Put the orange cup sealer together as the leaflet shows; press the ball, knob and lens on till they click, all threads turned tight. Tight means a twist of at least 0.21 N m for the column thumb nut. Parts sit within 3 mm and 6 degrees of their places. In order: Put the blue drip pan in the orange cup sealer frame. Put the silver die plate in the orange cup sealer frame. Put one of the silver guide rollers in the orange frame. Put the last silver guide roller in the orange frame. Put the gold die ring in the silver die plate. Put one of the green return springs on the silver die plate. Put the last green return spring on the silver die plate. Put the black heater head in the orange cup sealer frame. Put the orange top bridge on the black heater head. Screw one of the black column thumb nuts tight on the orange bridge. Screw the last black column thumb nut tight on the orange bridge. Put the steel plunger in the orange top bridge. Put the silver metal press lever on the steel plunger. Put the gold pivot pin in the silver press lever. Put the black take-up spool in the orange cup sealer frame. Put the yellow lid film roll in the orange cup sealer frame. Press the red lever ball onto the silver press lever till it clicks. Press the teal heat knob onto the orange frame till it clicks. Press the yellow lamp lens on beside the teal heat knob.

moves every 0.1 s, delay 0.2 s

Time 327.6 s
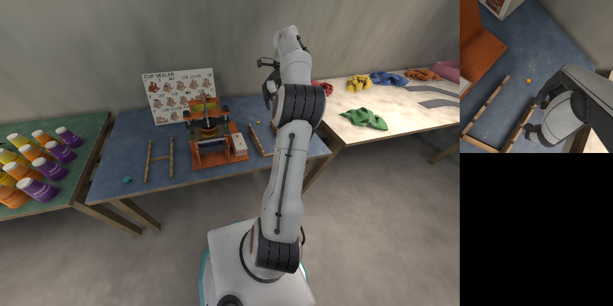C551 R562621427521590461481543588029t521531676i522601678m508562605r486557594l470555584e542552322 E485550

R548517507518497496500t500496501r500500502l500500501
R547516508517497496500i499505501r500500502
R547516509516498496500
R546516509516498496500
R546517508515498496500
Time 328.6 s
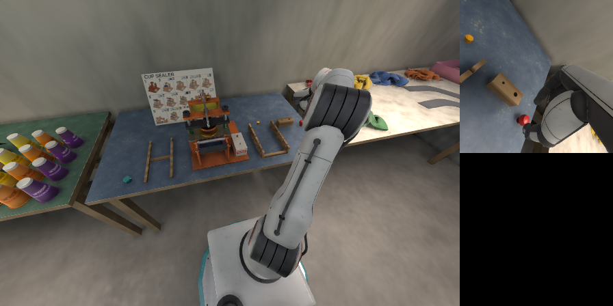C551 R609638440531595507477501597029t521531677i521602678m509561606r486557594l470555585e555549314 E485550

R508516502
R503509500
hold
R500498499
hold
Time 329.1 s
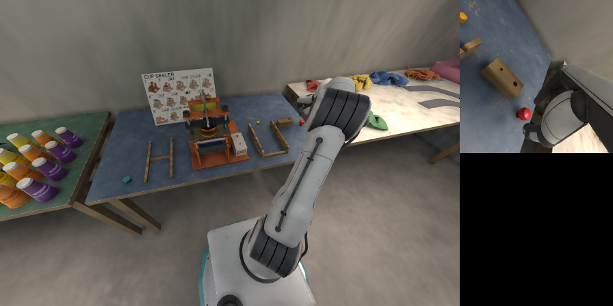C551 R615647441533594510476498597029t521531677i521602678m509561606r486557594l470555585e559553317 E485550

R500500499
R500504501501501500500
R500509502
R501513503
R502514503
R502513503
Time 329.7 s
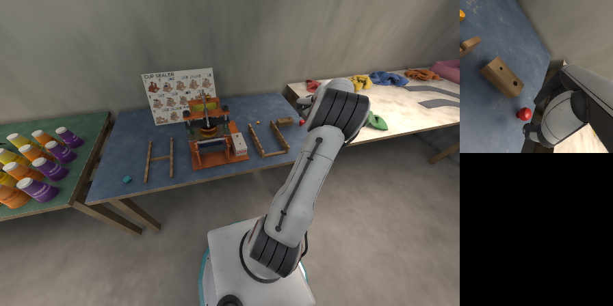C551 R615649442533594510477497597029t521531677i521602678m509561606r486557594l470555585e560554318 E485550

R502510502
R501507501
R501504500
hold
R500500499
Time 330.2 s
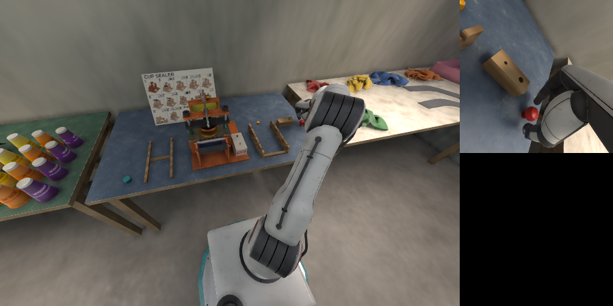C551 R617656444533594510477497597029t521531677i521602678m509561606r486557594l470555585e562557321 E485550

hold
hold
Rt500504500i500498500
Rt500506500i500496500
Rt500506500i500496500
Rt500505500i500495500
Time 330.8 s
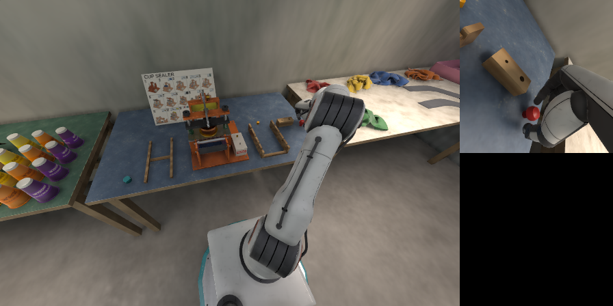C551 R617657444533594510477497597028t521532677i522602678m509561606r486557594l470555585e562558322 E485550

Rt500504500i500495500
Rt500504500i500495500
Rt500504500i500495500
Rt499504500i499495500
Rt499500500i499499500
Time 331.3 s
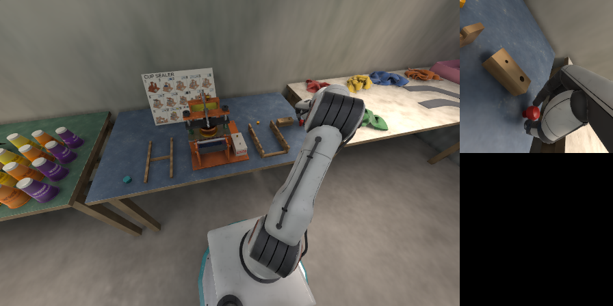C551 R617657444533594510477497597016t522540677i522595678m509561606r486557594l470555585e562558322 E485550

Rt501510497i501490497m500500498r500500498l501500498
Rt502520494i503480494m500499495r500500496l501501496
Rt503527491i504474491r500500496
Rm500500495r500500496l501501496
Ri504474491m500500495r500500496l501501497
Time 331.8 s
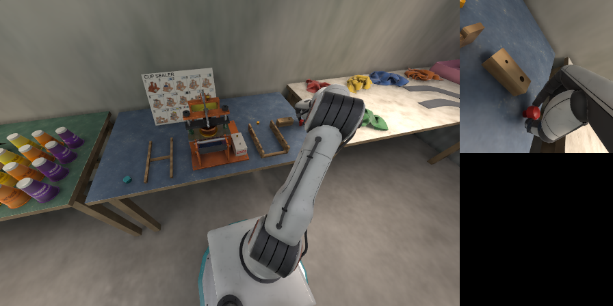C551 R617657444533594510477497597012t521543676i522592678m509561603r486557592l470556582e562558322 E485550

R500498499t502526492m500500496r500501496l500501497
R500495499m500500496r500501496l500501497
R499492499m500500496r500501496l500501497
R499486499m500500496r499501496l500501497
R499482498m500501496r499501497l500501497
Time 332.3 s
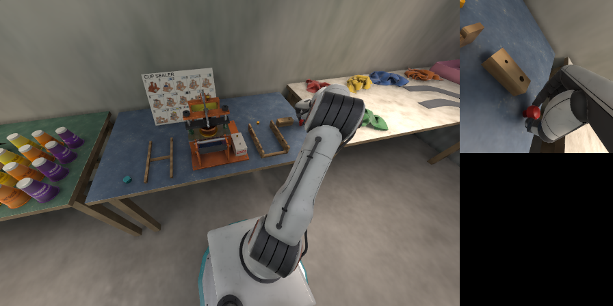C551 R617656444533594511477497597012t521543676i522592678m509561595r486558584l470558576e562557321 E485550

R497480496
R493482493m500502498r500502498
R488482489
R484480487
R479478485
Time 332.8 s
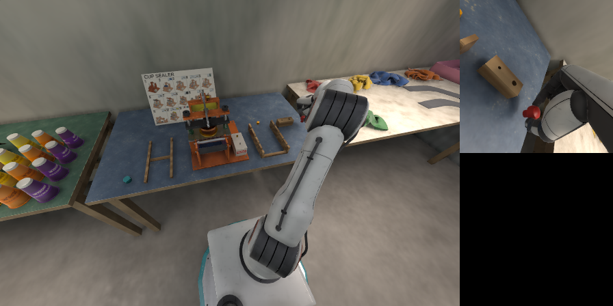C551 R615647442533594511477497597012t521543676i522592678m509563590r486560580l469559573e559552317 E485550

R474477483
R469473481
R464471479
R459469478
R458470478
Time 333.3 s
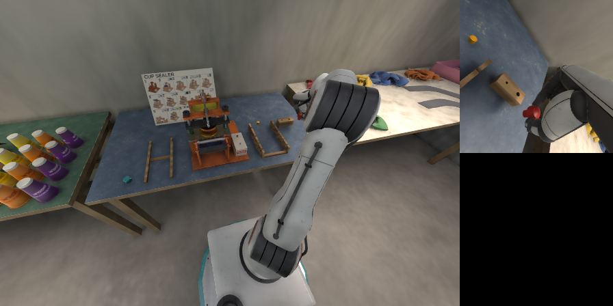C551 R603636435533594511477496597013t521543676i522592678m509563590r486560580l469559573e551544308 E485550

R456470478
R455472478
R455473478
R455474478
R454474478
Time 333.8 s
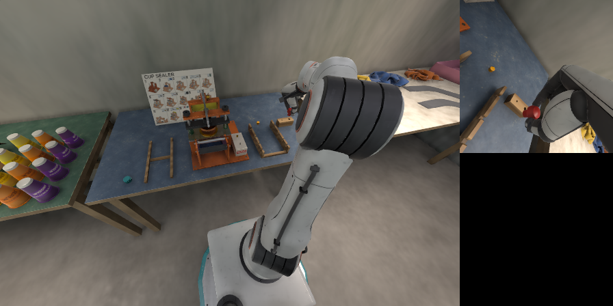C551 R581621423533594512477496597013t521543676i522592678m509563590r486560580l469559573e539535290 E485550

R454476479
R454477478
R454477478
R454477477
R453478477
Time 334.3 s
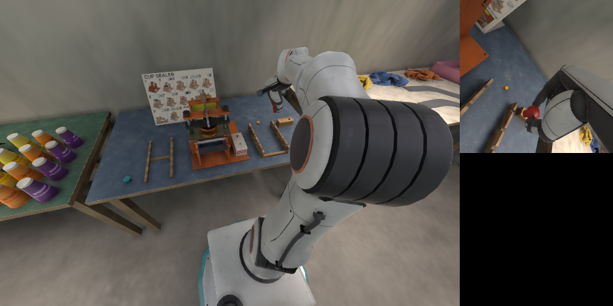C551 R556607412533594512477496597013t521543676i522592678m509563590r486560580l469559573e532532272 E485550

R453479476
R453479476
R453479475
R454481475
R455482474
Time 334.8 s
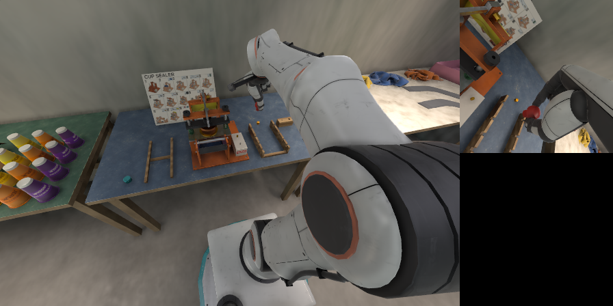C551 R530596399533594512477496597013t521543676i522592678m509563590r486560580l469559573e532532258 E485550

R454482473
R454482473
R456483473
R460485474
R464487476
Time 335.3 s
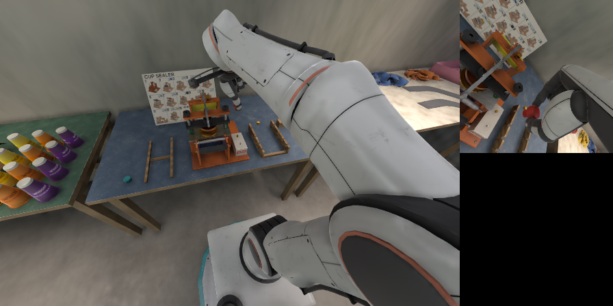C551 R505586385533594512477496597013t521543676i522592678m509563590r486560580l469559573e538533251 E485550

R469489479
R474491481
R479493484499500500500
R483495486
R488502490
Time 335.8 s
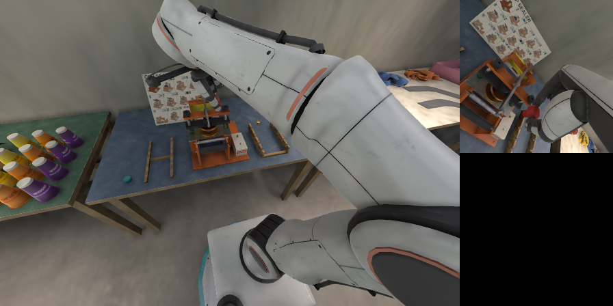C551 R487579372533594512477496597013t521543676i522592678m509563590r486560580l469559573e542533253 E485550

R494509495
R498513498
R499512499
R500507500
hold
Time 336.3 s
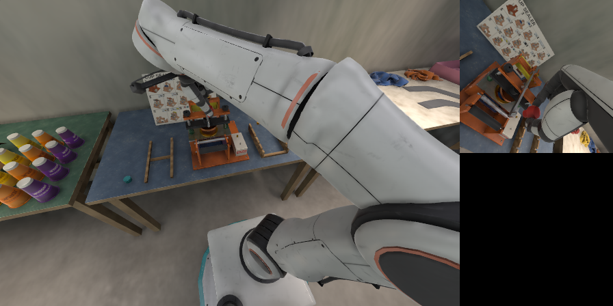C551 R481582368533594511477497597013t521543676i522592678m509563590r486560580l469559573e543533254 E485550

R501500500
hold
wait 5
R501500500
R499502499500500501500
R498503499
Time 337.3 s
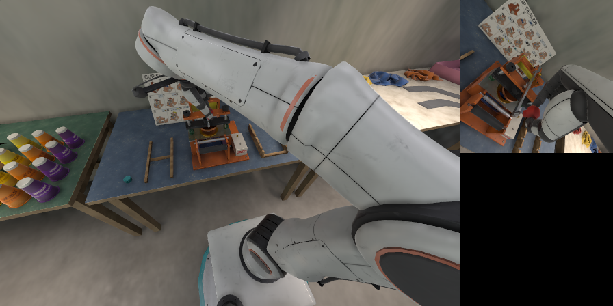C551 R481584368533594511477497597013t521543676i522592678m509563590r486560580l469559573e543533254 E485550

R498504499
R498504499
R499504499500500501500
R500505499
R501505499
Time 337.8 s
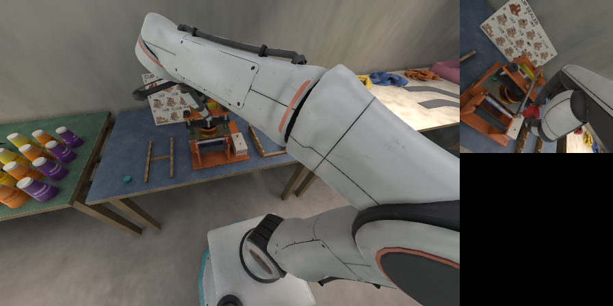C551 R480586367532594511477497597013t521543676i522592678m509563590r486560580l469559573e543533255 E485550

R500505500
R500505500
R501507500t504526492m500501499r499501499
R501508500
R501510500
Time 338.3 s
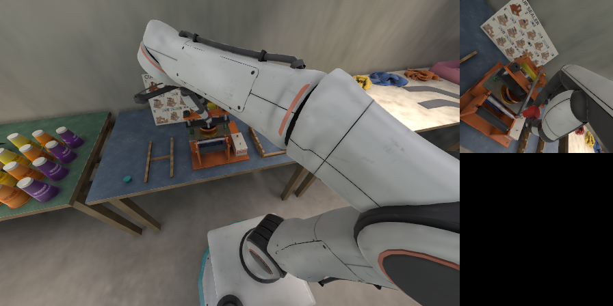C551 R479588367531594511477496597012t520544676i522592678m509563590r486560580l469559573e543533254 E485550

R501512500
R501511501
R501505500
R501506500
hold
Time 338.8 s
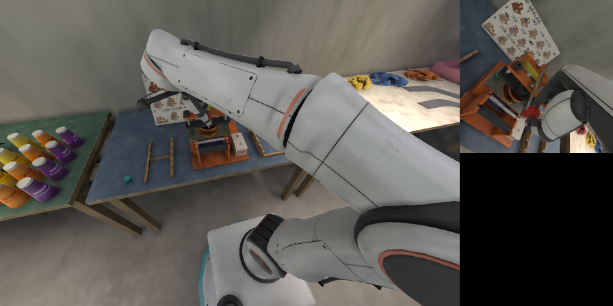C551 R479591367531594511477496597012t522544676i522590677m509564589r485561580l469559573e543533254 E485550

hold
hold
hold
hold
Rt504529490i504474492
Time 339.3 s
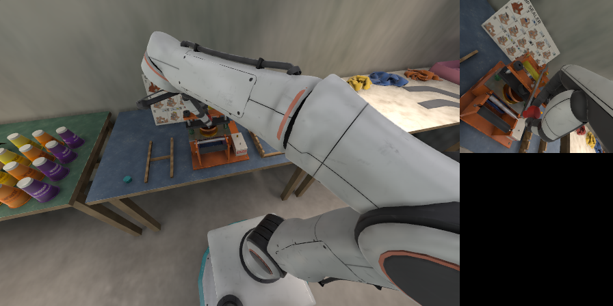C551 R479591367531594511477496597011t522544676i522590677m509564589r485561580l469559573e543533254 E485550

R501506500
Ri504473491
R502507500
hold
hold
R501504500500500500500
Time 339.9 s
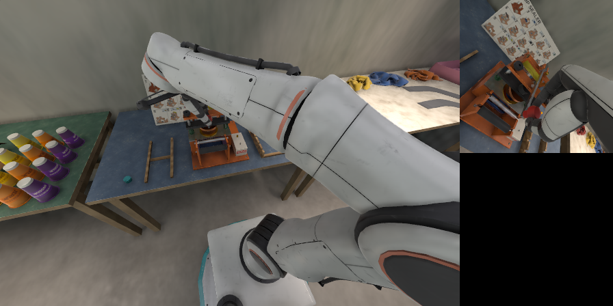C551 R479592367531594512477496597011t522545676i522590677m509564588r485561580l469559573e543533254 E485550

R501504500
R501504500
R501504500
hold
hold
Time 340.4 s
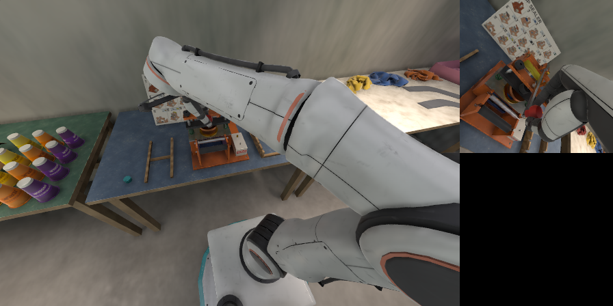C551 R479593367531594512477496597009t522546675i522589677m509564588r485561580l469559573e544533254 E485550

Rt501525491
R502500500
R504500501
R505499501
Rt501522492
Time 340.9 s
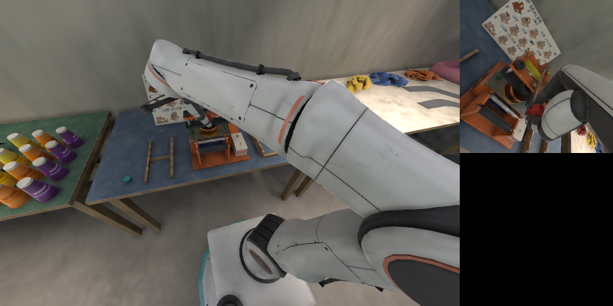C551 R480594367531594512477495597005t523549675i522586676m509564588r485561580l469559573e544534253 E485550

Rt501519493i503482494l500500499
hold
hold
Rt501511497i502489497
Rt500502500i500498500
